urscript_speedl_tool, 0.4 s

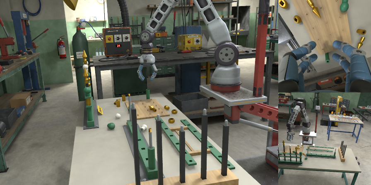R 35 324 1518, -3 100 0, -99 -3 15, 39, tips 18 -27 147, 18 28 147, -18 27 147, -18 -28 147. Base. Camera 505, -1 26 96, 100 5 0

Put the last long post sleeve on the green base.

speedl(in_tool([-0.259, 0.031, 0.091, 0.07, -0.01, 0.36]), a=5)
rq_move(177)
set_thumb([0.000, 0.000, 0.000])
set_index([0.000, 0.000, 0.000])
set_middle([0.000, 0.000, 0.000])
set_ring([0.000, 0.000, 0.000])
set_base([0.000, 0.000, 0.000])
